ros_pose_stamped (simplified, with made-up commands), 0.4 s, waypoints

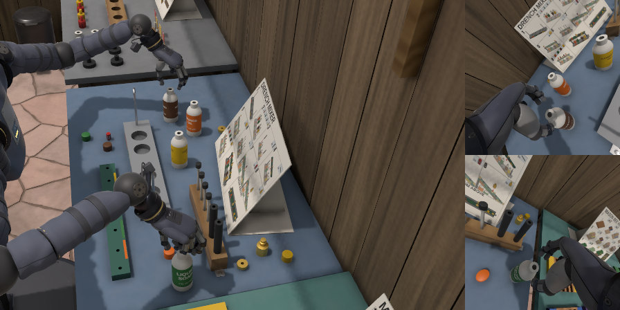R 483 -426 154, 0 0 -100, 94 -34 0, 49, tips 15 15 124, 24 79 126, 6 79 125, -10 40 66, -22 39 59. L 608 292 154, 0 0 -100, -87 49 0, 49, tips 15 -15 125, 24 -79 126, 6 -79 125, -10 -40 66, -22 -39 60. Base. Camera 315 -1221 1129, 26 72 -64, 96 -29 5
right_pose: {position: {x: 0.4834, y: -0.4259, z: 0.1545}, orientation: {x: -0.820, y: -0.573, z: 0.001, w: 0.001}}
right_gripper: {position: 0.0490}
right_thumb: {thumb_x: 0.0153, thumb_y: 0.0146, thumb_z: 0.1244}
right_index: {index_x: 0.0237, index_y: 0.0786, index_z: 0.1256}
right_middle: {middle_x: 0.0059, middle_y: 0.0787, middle_z: 0.1254}
right_ring: {ring_x: -0.0102, ring_y: 0.0399, ring_z: 0.0657}
right_little: {little_x: -0.0215, little_y: 0.0387, little_z: 0.0592}
left_pose: {position: {x: 0.6081, y: 0.2925, z: 0.1536}, orientation: {x: 0.503, y: -0.864, z: -0.001, w: 0.001}}
left_gripper: {position: 0.0488}
left_thumb: {thumb_x: 0.0152, thumb_y: -0.0149, thumb_z: 0.1245}
left_index: {index_x: 0.0237, index_y: -0.0788, index_z: 0.1256}
left_middle: {middle_x: 0.0063, middle_y: -0.0786, middle_z: 0.1253}
left_ring: {ring_x: -0.0098, ring_y: -0.0401, ring_z: 0.0661}
left_little: {little_x: -0.0217, little_y: -0.0392, little_z: 0.0599}
base: {forward: 0.0000, left: 0.0000, turn_left: 0.000}

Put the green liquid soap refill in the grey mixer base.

right_pose: {position: {x: 0.4864, y: -0.4225, z: 0.1275}, orientation: {x: -0.820, y: -0.573, z: 0.001, w: 0.001}}
right_gripper: {position: 0.0375}
right_thumb: {thumb_x: 0.0153, thumb_y: 0.0196, thumb_z: 0.1244}
right_index: {index_x: 0.0237, index_y: 0.0715, index_z: 0.1257}
right_middle: {middle_x: 0.0059, middle_y: 0.0728, middle_z: 0.1254}
right_ring: {ring_x: -0.0103, ring_y: 0.0399, ring_z: 0.0666}
right_little: {little_x: -0.0209, little_y: 0.0387, little_z: 0.0598}
left_pose: {position: {x: 0.6083, y: 0.2922, z: 0.1539}, orientation: {x: 0.503, y: -0.864, z: -0.001, w: 0.001}}
left_gripper: {position: 0.0492}
left_thumb: {thumb_x: 0.0153, thumb_y: -0.0146, thumb_z: 0.1246}
left_index: {index_x: 0.0237, index_y: -0.0790, index_z: 0.1256}
left_middle: {middle_x: 0.0063, middle_y: -0.0788, middle_z: 0.1254}
left_ring: {ring_x: -0.0099, ring_y: -0.0401, ring_z: 0.0658}
left_little: {little_x: -0.0209, little_y: -0.0382, little_z: 0.0599}
base: {forward: 0.0000, left: 0.0000, turn_left: 0.001}
